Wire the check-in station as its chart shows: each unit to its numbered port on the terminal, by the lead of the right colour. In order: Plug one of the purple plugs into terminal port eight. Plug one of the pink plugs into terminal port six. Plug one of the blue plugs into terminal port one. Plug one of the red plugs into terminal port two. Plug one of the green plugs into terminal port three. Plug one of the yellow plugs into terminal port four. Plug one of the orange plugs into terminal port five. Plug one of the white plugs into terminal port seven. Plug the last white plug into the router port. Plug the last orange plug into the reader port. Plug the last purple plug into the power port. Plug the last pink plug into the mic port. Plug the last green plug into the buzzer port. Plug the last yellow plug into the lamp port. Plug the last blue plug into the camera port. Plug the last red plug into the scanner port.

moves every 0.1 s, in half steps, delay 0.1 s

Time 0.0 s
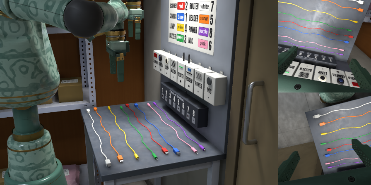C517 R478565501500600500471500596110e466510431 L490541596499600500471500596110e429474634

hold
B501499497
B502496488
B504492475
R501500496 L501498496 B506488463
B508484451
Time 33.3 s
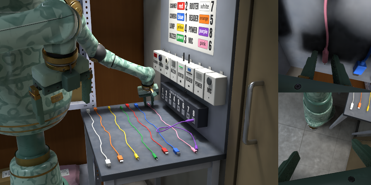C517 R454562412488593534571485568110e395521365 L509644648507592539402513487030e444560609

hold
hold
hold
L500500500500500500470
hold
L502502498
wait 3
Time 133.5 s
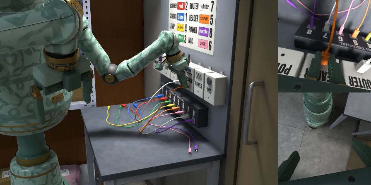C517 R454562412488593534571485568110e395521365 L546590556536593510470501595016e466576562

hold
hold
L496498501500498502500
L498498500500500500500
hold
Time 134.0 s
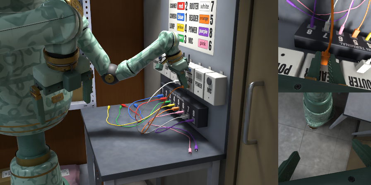C517 R454562412488593534571485568110e395521365 L546590556536593510469501595016e466576562

hold
hold
hold
L496498501500500500512
hold
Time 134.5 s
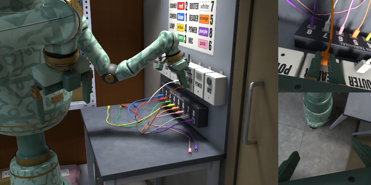C517 R454562412488593534571485568110e395521365 L546590556536593510470502595028e465576562

hold
hold
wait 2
L481482495500498502500
L462470488500500502500
L444482479502508502500
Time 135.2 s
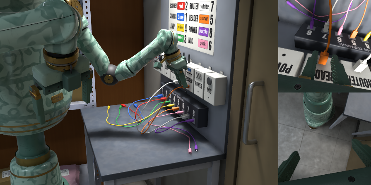C517 R454562412488593534571485568110e395521365 L542587555536593510470501595028e464578558

L431510473503518504500
L412540468503530506500
L394560461505538507500e398536531
L385570456506542509500
L383572454504542510497
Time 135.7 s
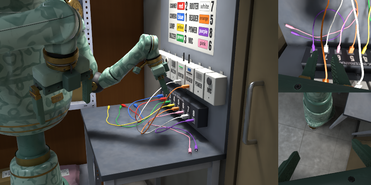C517 R454562412488593534571485568110e395521365 L519597546534594505496497600028e443586561

L383572456504542510500
L383570454504542510500
L388568448504548510500
L399564440504552510500
L424554433508556509500
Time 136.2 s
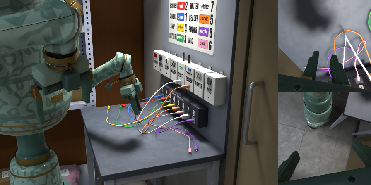C517 R454562412488593534571485568110e395521365 L491615532528596496536493593025e421584575

L450542429509556507500
L478528427509558505500
L498518425509558505500
L517512428511558504500
L530510434511556502500
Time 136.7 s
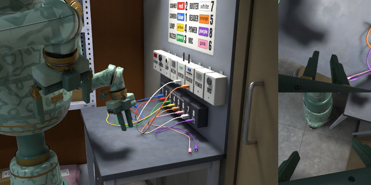C517 R454562412488593533571485568110e395521365 L486622513521598493578488562025e430585572

L552510447511556502500
L573512464509554503500
L601514485508552501500
L623516506508548497500
L633514523506542497500
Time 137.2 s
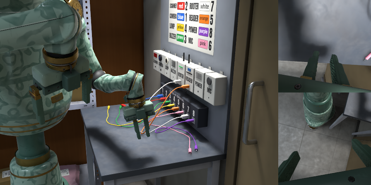C517 R454562412488593533571485568110e395521365 L508626505518598494597484517025e455581566

L633514531504538497500
L633514535504536497500
L631514535503534495500
L610516527503528495500
L586520518503522495500
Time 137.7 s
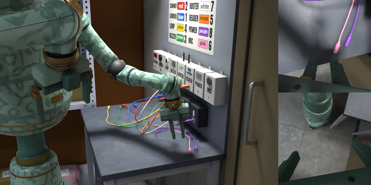C517 R454562412488593533571485568110e395521365 L541630513517598493597482485025e475570562

L564526510501516496500
L547528502499510496500
L524520500
L508508501500502498500
hold
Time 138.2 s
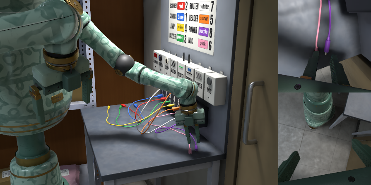C517 R454562412488593534571485568110e395521365 L551636514518598492595481476025e481565555

hold
L500502488500494500496
L502502473500488500491
L504502465502484500500
L503504467502484500496
